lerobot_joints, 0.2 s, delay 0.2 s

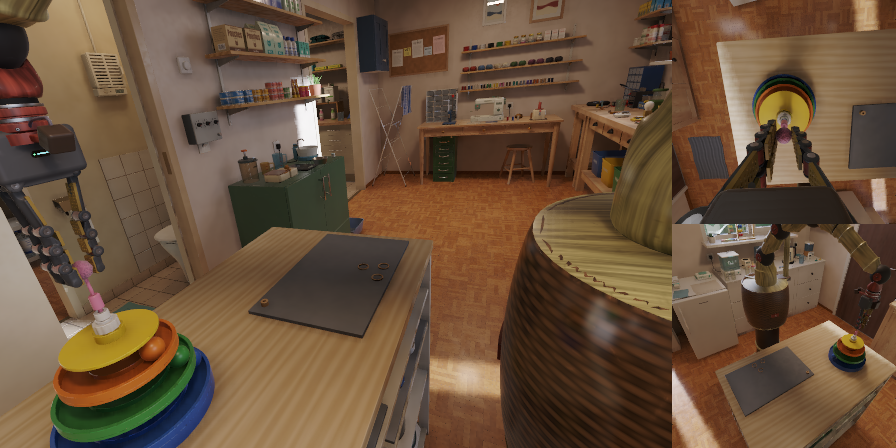R joints -24 38 19 64 0 58 16, 696 298 274, -1 0 -100, 14 -99 0, 23. Torso joints 412. Base. Camera 174 428 458, 53 -76 -37, -84 -54 -10
{"j1.pos": -23.9, "j2.pos": 38.3, "j3.pos": 19.5, "j4.pos": 64.4, "j5.pos": 0.3, "j6.pos": 57.7, "j7.pos": 15.9, "grip.pos": 17, "t1.pos": 411.9, "forward.pos": 0.0, "left.pos": 0.0, "turn_left.pos": 0.0}

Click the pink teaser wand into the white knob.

{"j1.pos": -23.9, "j2.pos": 38.5, "j3.pos": 19.7, "j4.pos": 64.5, "j5.pos": 0.1, "j6.pos": 57.2, "j7.pos": 16.0, "grip.pos": 10, "t1.pos": 411.9, "forward.pos": 0.2, "left.pos": -0.1, "turn_left.pos": 0.0}
